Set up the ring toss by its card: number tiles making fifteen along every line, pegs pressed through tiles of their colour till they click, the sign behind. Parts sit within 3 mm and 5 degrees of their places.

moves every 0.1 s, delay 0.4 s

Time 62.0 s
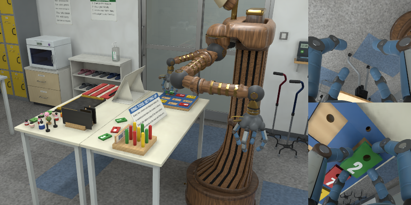C521 R541734921501600500540500592051t500468679i548500678m500539679r451500679e640639944 L624690585500600500420500560080t500549679i549500679m500450679r450500679e537618642

R501500501
hold
hold
R501501500t500505498i492500498m500491497r509500498
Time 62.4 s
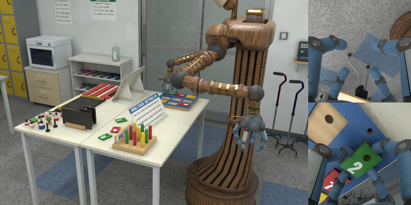C521 R541736921501600500540500592051t500468679i548500678m500539679r451500679e639640943 L624690585500600500420500560080t500549679i549500679m500450679r450500679e537618642

R501502500500501500500t500502499i497500499m500497499r503500499
Rt500499500i501500500m500501500r499500500
R501500501t500499500i501500500m500501500r499500500
Rt500498500i502500500m500502500r498500500
R501497501t500498500i502500500m500502500r498500500
R501491500t500492500i506500500m500505500r494500500e499492503
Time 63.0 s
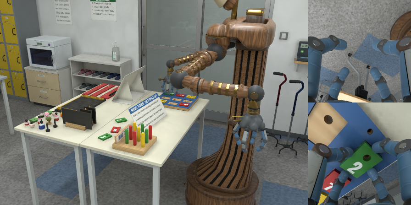C521 R541737921501600500540500592054t500467679i549500679m500540679r450500679e639641943 L624690585500600500420500560080t500549679i549500679m500450679r450500679e537618642

R501485500500499500500t500483500i511500500m500510500r490500500
R496486496500497500500t500479500i515500500m500515500r486500500
R489490491500493500500t500482500i515500500m500515500r486500500
R476495484500486500500i508500500r492500500
R465498477500480500500i502500500r498500500e458494493
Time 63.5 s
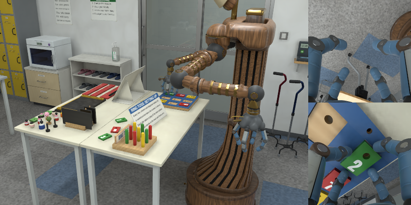C521 R541734921501600500540500592064t500461679i554500679m500544679r446500679e639638944 L624690585500600500420500560080t500549679i549500679m500450679r450500679e537618642

R456500470500474500500i498500500m500502500r502500500e448494488
R451499466500471501500i497500500r504500500e444495483
R449499465500471501500i496500500r505500500e443495479
R450499465500470501500i495500500r505500500e443494475
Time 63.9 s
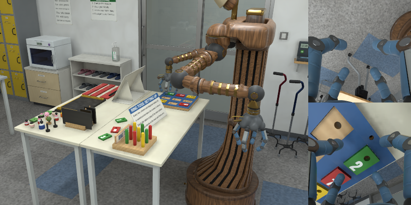C521 R535731917501600500529500596099t500440679i568500679m500559679r432500679e633637943 L624690585500600500420500560080t500549679i549500679m500450679r450500679e537618642

R449499465499470501500e445495471
R450499466499471501500i497500500e447496467
R453501468500472501500e452497465
R457502470500475502500e456499464
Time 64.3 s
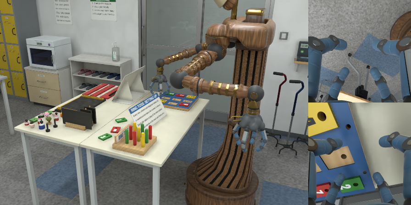C521 R511731901501600501481500598102t500439679i565500679m500561679r436500679e602633934 L624690585500600500420501560080t500549679i549500679m500450679r450500679e537618642

R467503477500481502500e468501470
R479504486500487502500e478502478
R491503494500493501500
R498502499
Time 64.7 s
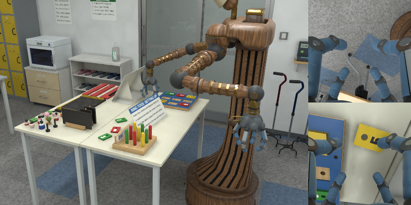C521 R489732886501600500441501581102t500439679i562500679m500561679r438500679e580632918 L624690585500600500420501560080t500549679i549500679m500450679r450500679e537618642

hold
hold
hold
R502506500
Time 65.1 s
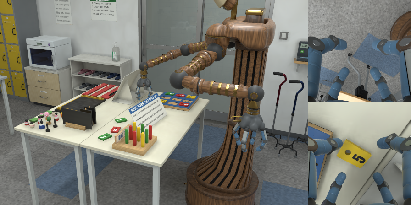C521 R480733880501600500428501569102t500439679i562500679m500561679r438500679e574632913 L624690585500600500420500560080t500549679i549500679m500450679r450500679e538618642

R502513499
R503516499
R503516499
R502513500
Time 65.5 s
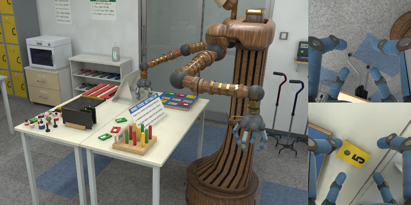C521 R480734880500600500428500569102t500439679i562500679m500561679r438500679e575633912 L624690585500600500420500560080t500549679i549500679m500450679r450500679e538618642

R501509500500501501500
R501506500
R502503500
hold
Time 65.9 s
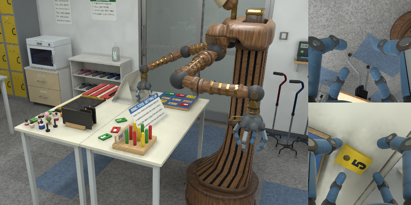C521 R481741880501600500428501569102t500439679i562500679m500561679r438500679e575637910 L624690585500600500420500560080t500549679i549500679m500450679r450500679e538618642

hold
hold
R501500501t500505500i495500500m500495500r506500500
R501501501
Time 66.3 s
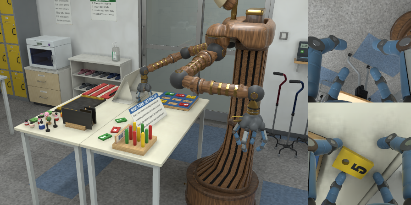C521 R481743879500600500429500570102t500439679i562500679m500561679r438500679e575638910 L624690585500600500420500560080t500549679i549500679m500450679r450500679e538618642

Rt500505500i495500500m500495500r506500500
Rt500505500i495500500m500495500r506500500
Rt500505500i495500500m500495500r506500500
Rt500505500i495500500m500495500r506500500
Rt500505500i495500500m500495500r506500500
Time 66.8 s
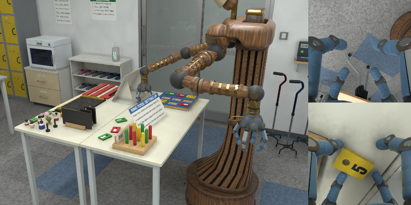C521 R481744880500600500429500570093t500444679i557500679m500556679r443500679e575638910 L624690585500600500420500560080t500549679i549500679m500450679r450500679e538618642

Rt500505500i495500500m500495500r506500500
Rt500501500i495500500m500499500r506500500
Ri495500500r501500499
Ri495500500
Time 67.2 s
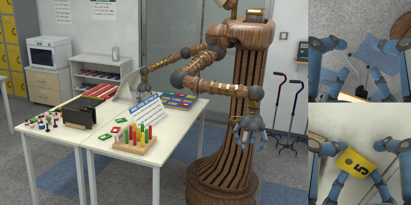C521 R481744880500600500429500570081t500450679i551500679m500551679r449500679e575638910 L624690585500600500420500560080t500549679i549500679m500450679r450500679e538618642

Ri495500500
Ri495500500
Ri495500500
Ri495500500
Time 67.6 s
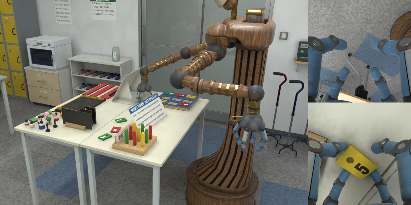C521 R480744880500600500429500570080t500450679i545500679m500550679r452500679e575638910 L624690585500600500420500560080t500549679i549500679m500450679r450500679e538618642

Ri495500500
Ri495500500
Ri495500500
Ri495500500
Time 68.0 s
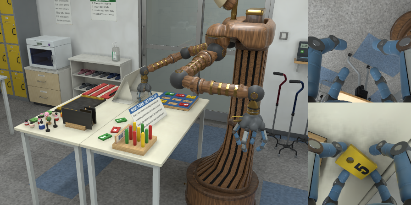C521 R480744880500600500429500570080t500450679i539500679m500550679r451500679e575638910 L624690585500600500420500560080t500549679i549500679m500450679r450500679e538618642

Ri495500500
Ri495500500
Ri495500500
Ri495500500
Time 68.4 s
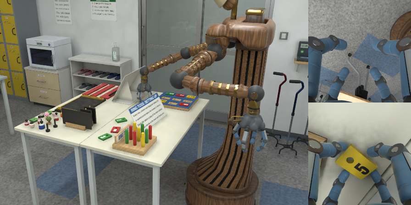C521 R480744880500600500429500570080t500450679i533500679m500550679r451500679e575638910 L624690585500600500420500560080t500549679i549500679m500450679r450500679e538618642

Ri495500500
Ri494500500
Rt500502499i498500499m500498499
Rt500505498i496500497m500493498r505500499
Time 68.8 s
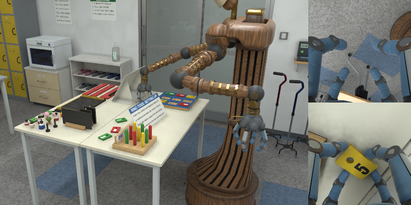C521 R480744880500600500429500570080t500451679i527500679m500550679r451500679e575638910 L624690585500600500420500560080t500549679i549500679m500450679r450500679e538618642

Rt500508498i492500495m500489497r510500497
R501499500t500509498i489500495m500487497r513500497
hold
Rr511500497
Ri490500495
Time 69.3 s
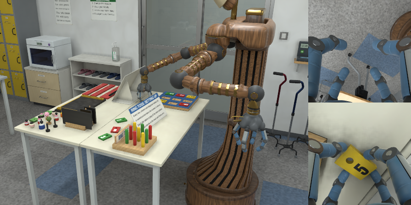C521 R481744880500600500429500570078t500452679i524500678m500549679r452500678e575639910 L624690585500600500420500560080t500549679i549500679m500450679r450500679e538618642

hold
R502498501500499500500
R504492501500496500500
R508483501500491500500e503488510
R516472502500482500500e508481519
R522465504500474500500e514478524
R528471505500468500500e517481524
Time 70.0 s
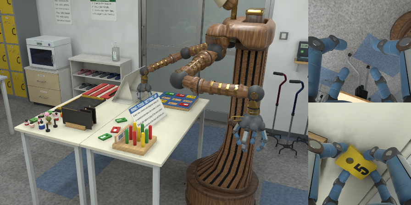C521 R481743880500600500428500569077t500452679i524500678m500549679r453500678e575638910 L624690585500600500420500560080t500549679i549500679m500450679r450500679e538618642

R531482505500464499500e518484522
R532492505499462499500e518490519
R532497505499462499500e518492517
R532499506500462499500e518492516
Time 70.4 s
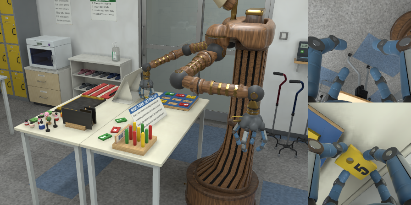C521 R488731881499600501410499543077t500452679i524500678m500549679r453500678e582629921 L624689585500600500420500560080t500549679i549500679m500450679r450500679e538618642

R532500505500462499500e518492515
R532499505500463499500i491500495m499488496e517490514
R532499505500463499500e516488513
R532500505499462499500e516489512
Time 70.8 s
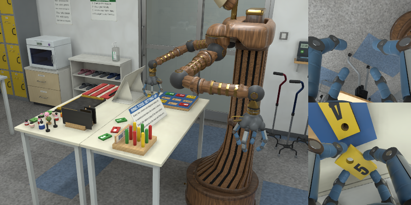C521 R502728882499600500401499487077t500452679i524500678m500549679r453500678e591624930 L624690585500600500420500560080t500549679i549500679m500450679r450500679e538618642

R532499505499462499500e517489512
R532499505500463499500e516488511
R532500505500463499500e515487510
R532499505500462500500e516486510
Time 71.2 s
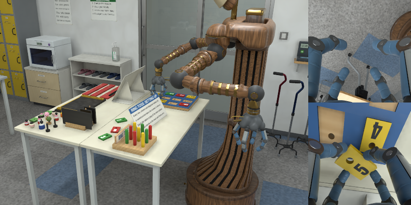C521 R515728884499600500425499434077t500452679i524500678m500549678r453500678e600619937 L624690585500600500420500560080t500549679i549500679m500450679r450500679e538618642

R532500504500462500500e515486509
R532499505500463499500i492500496m499488497e514485508
R532499505500463499500e514482508
R532500505500462499500e513482507
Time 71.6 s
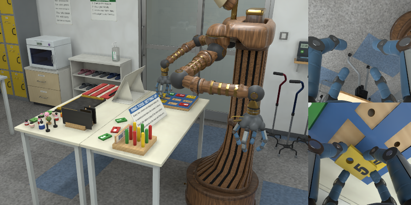C521 R529728886500600500473500404077t500452679i524500678m500549678r453500678e608613942 L624690585500600500420500560080t500549679i549500679m500450679r450500679e537618642

R532500505500463500500e513482506
R530501505499465500500
R527503505499468499500
R521504504500476499500
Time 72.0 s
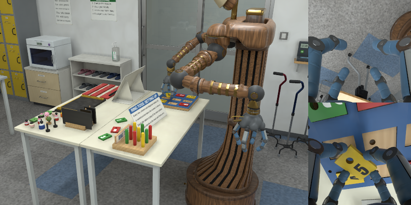C521 R543728888500600500531500405077t500452679i524500678m500549678r453500678e615606945 L624690585500600500420500560080t500549679i549500679m500450679r450500679e537618642

R514504502500484500500
R508502501500492500500
hold
hold
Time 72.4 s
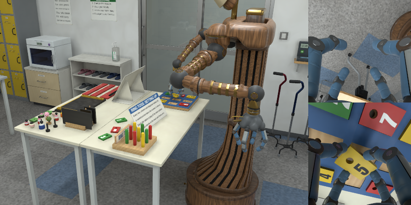C521 R554729890500600500571500429077t500452679i524500678m500549678r453500678e619601947 L624690585500600500420500560080t500549679i549500679m500450679r450500679e537618642

hold
R501501501500500500500t500509497i492500497r512501496
hold
hold
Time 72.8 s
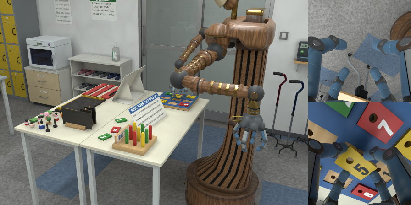C521 R558730890500600500581500441077t500452679i524500678m500549678r453500678e620599947 L624690585500600500420500560080t500549679i549500679m500450679r450500679e537618642

R501500500
hold
hold
R498504499500492500500
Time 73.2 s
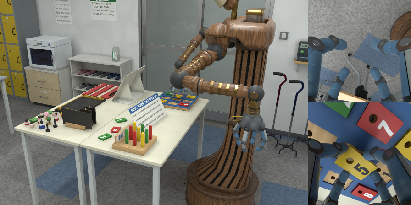C521 R558731890501600500581500441077t500452679i524500679m500549679r453500678e620600947 L624690585500600500420500560080t500549679i549500679m500450679r450500679e537618642

R496509498500486500500
R496511499500488500500
R498510500500493500500
R500507500
R501503500
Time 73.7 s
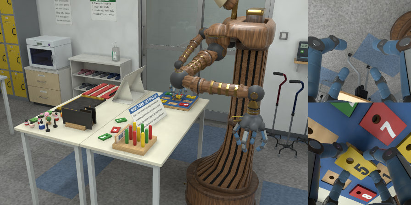C521 R557733890501600500587500450077t500452679i524500679m500549679r453500678e617600946 L624690585500600500420500560080t500549679i549500679m500450679r450500679e537618642

hold
R501500501
hold
hold
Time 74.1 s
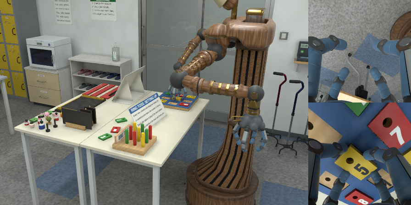C521 R556736890501600500590499456077t500452679i524500679m500549679r453500678e616602946 L624690585500600500420500560080t500549679i549500679m500450679r450500679e537618642

R501501500500499500500t500506498i494500497m499490497r509500497
R501502500t500502499i498500499m500497499r503500499
Rt500499500i501500500m500501500r499500500
Rt500499500i501500500m500501500r499500500
R501499500t500498500i502500500m500502500r498500500
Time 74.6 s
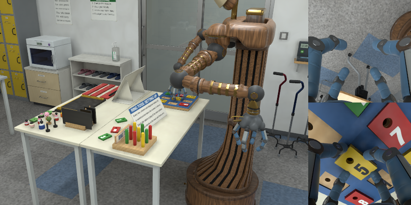C521 R556737890501600500590499456077t500452679i524500679m500549679r453500678e615603946 L624690585500600500420500560080t500549679i549500679m500450679r450500679e537618642

R501497500t500497500i502500500m500502500r498500500
R501491500t500494500i507500500m500505500r494500500
R500485500t500490500i518500500m500510500r489500500e498487500 Le498500501
R496482497500501500500t500488500i526500500m500512500r487500500e495485499
R491481491t500493500i526500500m500508500r492500500
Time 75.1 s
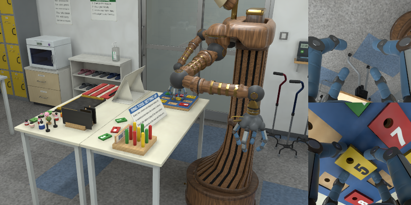C521 R556737889501600500590499456082t500450679i526500679m500552679r451500678e615602946 L624690585500600500420500560080t500549679i549500679m500450679r450500679e537618642

R480472484500502500500t500499500i519500500m500502500r498500500
R470463476500503500500m500498500
R461458469500503500500
R456458465500504500500e460481479
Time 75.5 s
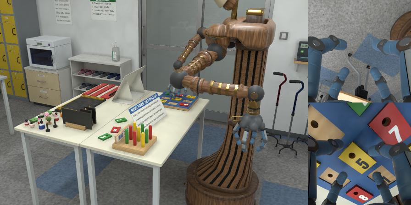C521 R554730888501600500590500456104t500438679i547500679m500562679r439500678e614597945 L624690585500600500420500560080t500549679i549500679m500450679r450500679e537618642

R454457464499504500500e460481476
R454458465499503500500e462486475
R456466465500503500500e462492473
R455476465500504501500e460496469
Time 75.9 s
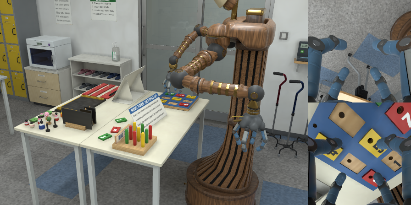C521 R539714877500600501588500452104t500439679i561500679m500562679r439500678e600589939 L624690585500600500420500560080t500549679i549500679m500450679r450500679e537618642

R455488464499504501500e460504467
R454495464500504501500e460511465
R455499464500504501500e461513462
R455500465500504501500e463512459
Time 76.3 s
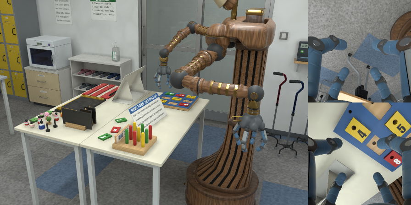C521 R518698861501600500585500447103t500439679i561500679m500561679r439500678e583584927 L624690585500600500420500560080t500549679i549500679m500450679r450500679e537618642

R455501465500504501500e466514458
R455502465500504501500e467514454
R455507465500503502500e469516451
R456512465500503502500e471522449
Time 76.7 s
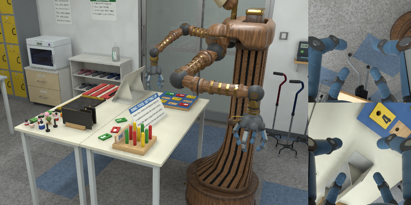C521 R498696845501600500581499441103t500439679i561500679m500561679r439500678e566589910 L624690585500600500420500560080t500549679i549500679m500450679r450500679e537618642

R460516469500504502500e475524449
R466519474500503502500e481524453
R477517483501502502500e487519463
R486509490
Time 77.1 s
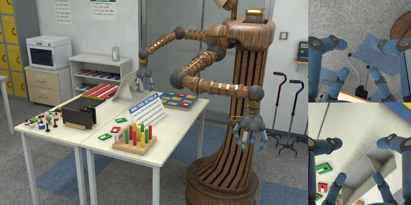C521 R477698829501600500578499437103t500439679i561500679m500561679r439500678e552597889 L624690585500600500420501560080t500549679i549500679m500450679r450500679e537618642

R494503497
hold
hold
hold
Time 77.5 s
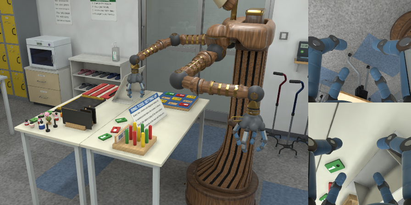C521 R463705818502600500575499434103t500439679i561500679m500561679r439500678e546604873 L624690585500600500420500560080t500549679i549500679m500450679r450500679e537618642

R501499500 B500501500
B500503500
B500508500
B500514500
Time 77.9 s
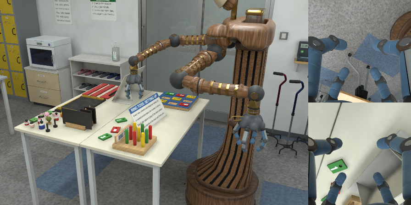C521 R462706818500600500575500434103t500439679i561500679m500561679r439500678e546604873 L624690585500600500420500560080t500549679i549500679m500450679r450500679e538618642

B500520500
B500525500
B500529500
B500534500
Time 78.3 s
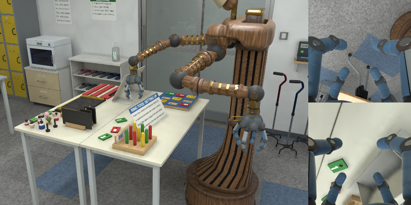C521 R461706816500600500575500434103t500439679i561500679m500561679r439500678e544604870 L623689584500600499420500560080t500549679i549500679m500450679r450500679e536618639

B500538500
B500542500
B500545500
B500548500
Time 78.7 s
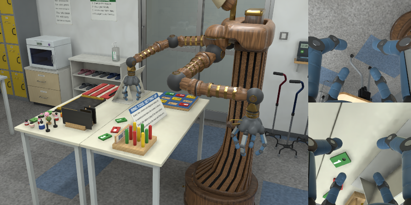C521 R457706805500600500575500434103t500439679i561500679m500561679r439500678e539604858 L618690572500600500420500560080t500549679i549500679m500450679r450500679e531618627

B500550501
B500552501
B500553500
B500554499
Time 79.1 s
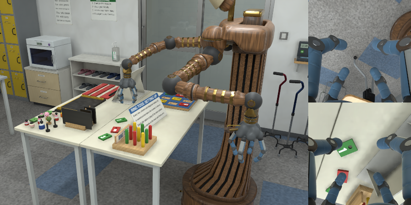C521 R449706788500600500575500434103t500439679i561500679m500561679r439500678e531604840 L611690555500600500420500560080t500549679i549500679m500450679r450500679e523618609

B500554500
B500553500
B500551500
B500549500
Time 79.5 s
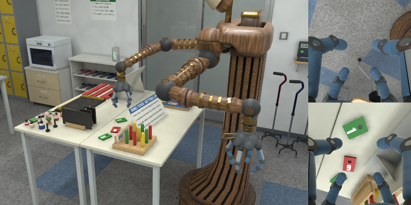C521 R439706766500600500575500434103t500439679i561500679m500561679r439500678e522604819 L601690534500600500420500560080t500549679i549500679m500450679r450500679e514618588

B500547501
B500544500
B500541500
B500537500
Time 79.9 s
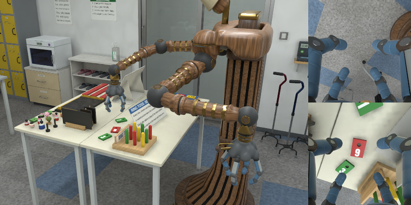C521 R430706745500600500575500434103t500439679i561500679m500561679r439500678e513604798 L592690513500600500420500560080t500549679i549500679m500450679r450500679e505618567

B500532500
B500527500
B500522500
B500517500
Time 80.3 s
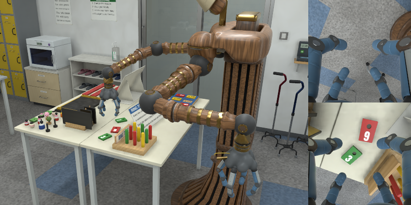C521 R422706728500600500575500434103t500439679i561500679m500561679r439500678e505604781 L585690495500600500420500560080t500549679i549500679m500450679r450500679e497618550

B500511500
B500505500
hold
hold
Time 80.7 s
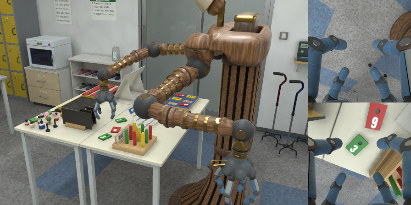C521 R418706717500600500575500434103t500439679i561500679m500561679r439500678e501604772 L580690485500600500420500560080t500549679i549500679m500450679r450500679e493618541

hold
hold
R501500499
R501503500
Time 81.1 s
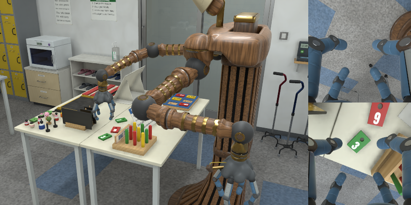C521 R417706716500600500575500434103t500439679i561500679m500561679r439500678e501604771 L579689483500600500420500560080t500549679i549500679m500450679r450500679e493618539

R501508500
R501518500
R501527498
R500534497e498523483
